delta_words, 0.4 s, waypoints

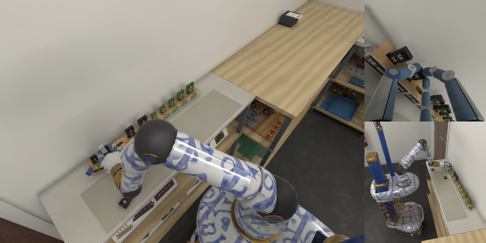R -346 708 446, -63 21 74, 53 -58 62, 18, tips 0 -20 147, 2 1 143, -23 16 149. Base. Camera 793, -2 77 64, 100 2 0

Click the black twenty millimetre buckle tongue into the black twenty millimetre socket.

R down 5 tipaway 0 close 4t500503500i500499500m502497498 B500500500
